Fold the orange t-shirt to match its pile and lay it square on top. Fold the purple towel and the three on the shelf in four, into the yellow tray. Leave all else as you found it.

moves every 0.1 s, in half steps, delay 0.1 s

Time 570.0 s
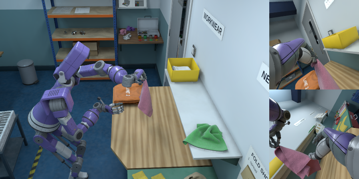C534 R476782614595475516513485402040t515519624i521574625m504574625r487575622e391817571 L521727626546575548476563426000t511458624i521451625m503448627r488453622e441713638

L514502497520516503500e511514519
L514498497518516503500e509512522
L512500499516514501500e509512520
L512500499516514501500e509512520
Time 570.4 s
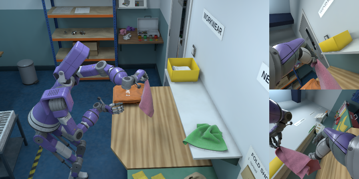C534 R476782614595475516513485402040t515519624i521574625m504574625r487575622e391817571 L524727625550569553467571438000t511458624i521450625m503448627r488453622e443716642

L512502499518514501500e509516524
L512500497518514501500e507514522
L512502497516514501500e507516522
L510500496514514501500e507514522
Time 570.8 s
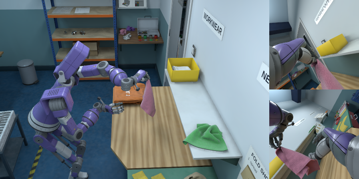C534 R476782614595475516513485402040t515519624i521574625m504574625r487575622e391816571 L526727625554563555462577449000t511458624i521450625m503448627r488453622e444719646

L510500498514512501500e507514518
L510500498514512501500e505512520
L510500498514512501500e505512520
L508500498512510501500e503506516
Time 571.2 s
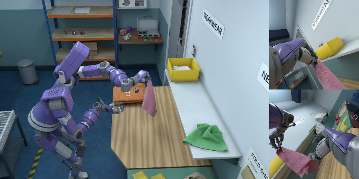C534 R476782614595475516513485402040t515519624i521574625m504574625r487575622e391817571 L529726624560557557457582462000t511458624i521450626m503448627r488453622e446721650

L508500498512510503500e503506514
L508500498510510502500e503506516
L508504498510508500500
L506496498508508498500
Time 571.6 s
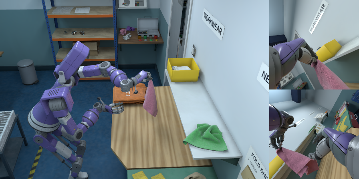C534 R476782614595475516513485402040t515519624i521574625m504574625r487575622e391816571 L531727624563553557453584473000t511457624i521450626m503448627r488453622e446723653

L504502498508506500500
L504500500506506500500
hold
hold
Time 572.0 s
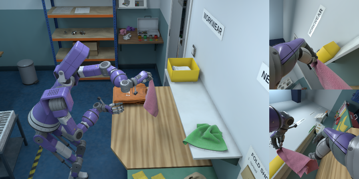C534 R476782614595475516513485402040t515519624i521574625m504574625r487575622e391816571 L532726623566550557453586480000t511457624i521450626m503448627r488453622e447723655

hold
hold
hold
L500500500502500502500
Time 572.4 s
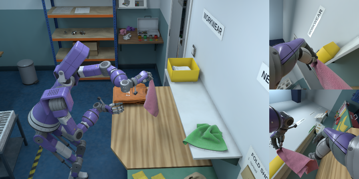C534 R476782614595475516513485402040t515519624i521574625m504574625r487575622e391816571 L532726624566549556453586480000t511457624i521450626m503448627r488453622e447723655

hold
L500498500500500500500
hold
L500500500
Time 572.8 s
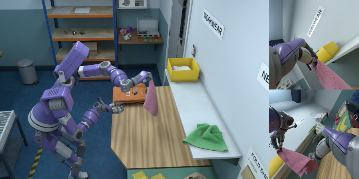C534 R476782614595475516513485402040t515519624i521574625m504574625r487575622e391816571 L532726624566550557452586481000t511457624i521450626m503448627r488453622e447723655

hold
hold
hold
hold
hold
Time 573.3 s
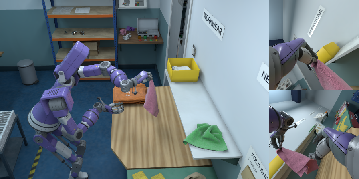C534 R476782614595475516513485402040t515519624i521574625m504574625r487575622e391816571 L532726624566550556452586480000t511457624i521450626m503448627r488453622e447723655

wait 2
R500500500496502500500t500498500i500502500m500503500r500502500 L498496500500502500500
R502500498492504500500 L496492500
R502500498490504500500t500498500m500502500 L496490502500504500500
R502500498490504498500 L496490500
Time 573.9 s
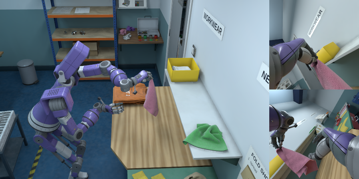C534 R477782614596475515511482402044t515518624i521576625m504577625r487577622e391816571 L532725623567550556452586481000t511457624i521450626m503448627r488453622e447723656

R502500498488506497500 L496488500500504500500
R502498498486506497500 L494488500500504500500
R502498496486506497500 L494488502500506500500
R502500498486506497500 L494488502
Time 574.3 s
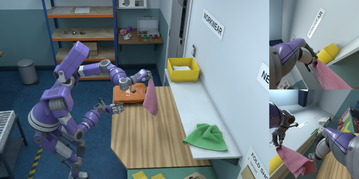C534 R477782614596475514507473404045t515517624i521576625m504577625r487577622e392816570 L531723624568550554452586482000t512457624i521450626m503448627r488453622e446721658

R502500498486506497500 L494486500500506500500
R502500496484508497500 L494486500500506500500
R502500496484508497500 L494484500500506500500
R502500496482508497500 L494484500500506500500
